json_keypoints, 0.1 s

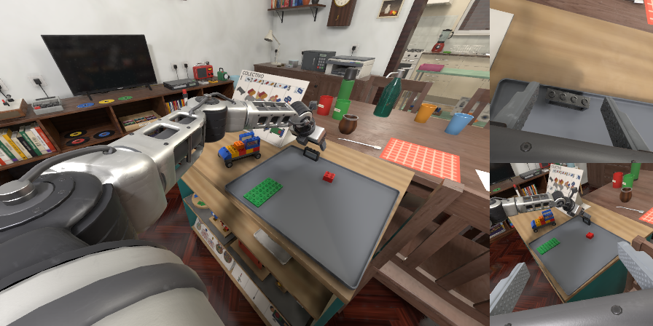R 340 -134 381, 51 77 -38, 85 -53 4, 110. L 717 317 79, 68 -3 -73, -4 -100 0, 77. Base. Head 46 36. Camera 101 63 428, 56 58 -59, 72 -70 0
{"right": {"points": [279.4, -227.3, 426.3, 285.1, -99.9, 377.7, 395.1, -169.0, 383.4]}, "left": {"points": [635.7, 319.8, 166.8, 715.6, 267.9, 79.1, 719.1, 365.2, 78.8]}, "base": [0.0, 0.0, 0.000], "head": [0.802, 0.629]}

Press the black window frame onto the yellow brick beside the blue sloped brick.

{"left": {"points": [635.8, 319.8, 166.8, 715.7, 268.1, 79.0, 719.1, 365.4, 78.7]}}
